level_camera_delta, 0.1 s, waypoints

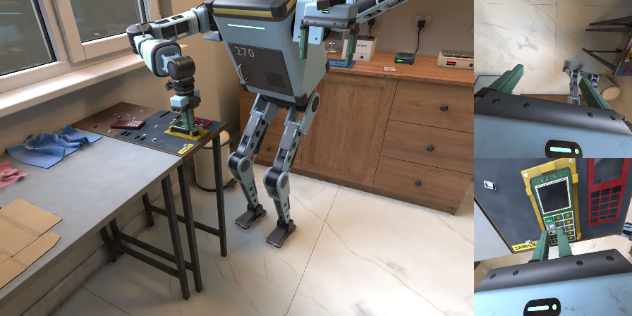R -185 482 1025, 3 100 -1, 47 -1 88, 17. L 214 194 790, 0 100 0, -76 0 65, 110. Base. Camera 1288, -1 52 85, 100 3 0

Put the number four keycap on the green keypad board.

R500500500500499500500 L500500500500500500500 B500500500
